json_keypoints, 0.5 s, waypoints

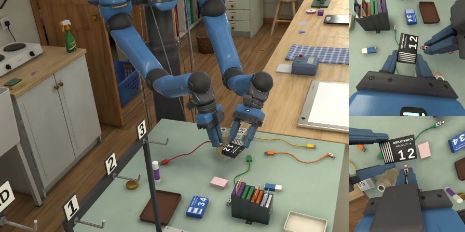R 731 5 117, 20 16 -97, 61 -79 -1, 10. L 754 74 117, 43 -56 -71, -79 -61 0, 49. Base. Camera 1882 -352 916, -86 16 -49, 24 97 -9
{"right": {"points": [706.7, -15.0, 233.3, 721.9, 16.5, 117.6, 740.3, -7.3, 117.4]}, "left": {"points": [703.2, 141.0, 202.2, 727.0, 52.8, 117.0, 781.9, 94.8, 117.0]}, "base": [0.0, 0.0, 0.000]}

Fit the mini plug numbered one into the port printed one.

{"right": {"points": [706.0, -7.7, 230.3, 726.0, 17.2, 114.2, 738.2, 1.1, 114.6]}, "left": {"points": [703.3, 141.1, 202.3, 731.1, 55.9, 117.2, 778.1, 91.8, 117.2]}, "base": [-0.1, -0.1, 0.000]}
